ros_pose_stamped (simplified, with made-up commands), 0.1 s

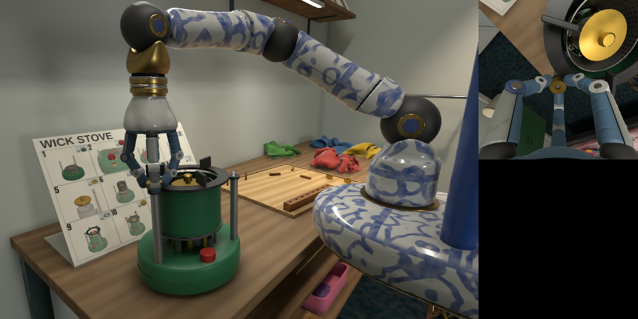R 376 423 223, 0 1 -100, -91 -42 0, 23, tips 0 -20 147, 17 9 146, -17 11 147. Base. Camera -51 717 394, 60 -76 -25, -78 -63 1
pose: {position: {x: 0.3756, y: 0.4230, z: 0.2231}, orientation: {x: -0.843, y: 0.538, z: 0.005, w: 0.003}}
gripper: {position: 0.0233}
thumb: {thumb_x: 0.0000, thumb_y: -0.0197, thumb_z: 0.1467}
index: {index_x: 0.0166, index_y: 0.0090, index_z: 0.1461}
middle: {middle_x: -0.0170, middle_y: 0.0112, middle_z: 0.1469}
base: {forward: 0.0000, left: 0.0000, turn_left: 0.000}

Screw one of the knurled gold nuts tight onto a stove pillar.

pose: {position: {x: 0.3753, y: 0.4230, z: 0.2231}, orientation: {x: -0.705, y: 0.709, z: 0.004, w: 0.004}}
gripper: {position: 0.0058}
thumb: {thumb_x: 0.0000, thumb_y: -0.0020, thumb_z: 0.1367}
index: {index_x: -0.0047, index_y: -0.0021, index_z: 0.1326}
middle: {middle_x: 0.0046, middle_y: -0.0034, middle_z: 0.1319}
base: {forward: 0.0001, left: 0.0000, turn_left: 0.000}
